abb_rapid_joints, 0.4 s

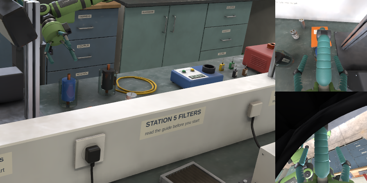R joints 133 48 -118 84 -63 99 -149, 488 -299 294, 0 0 -100, 0 -100 0, 102. L joints 102 -5 -108 103 39 -92 146, 529 -101 174, 89 0 -46, 24 -86 45, 96. Torso joints 729. Camera 1857 -744 709, -73 55 -41, 56 82 10
T_ROB_R: MoveAbsJ [133.1,47.6,-117.7,83.8,-63.2,99.0,-148.7], vmax, fine, tool0;
T_ROB_R: g_MoveTo 101.9;
T_ROB_L: MoveAbsJ [101.9,-5.3,-108.5,102.6,38.6,-92.3,146.1], vmax, fine, tool0;
T_ROB_L: g_MoveTo 96.1;
Set_torso [728.8];

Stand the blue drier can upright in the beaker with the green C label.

T_ROB_R: MoveAbsJ [133.2,47.5,-117.6,83.4,-63.1,99.2,-148.8], vmax, fine, tool0;
T_ROB_L: MoveAbsJ [106.1,-5.6,-102.9,109.0,44.1,-99.3,146.5], vmax, fine, tool0;
T_ROB_L: g_MoveTo 101.5;
Set_torso [727.2];
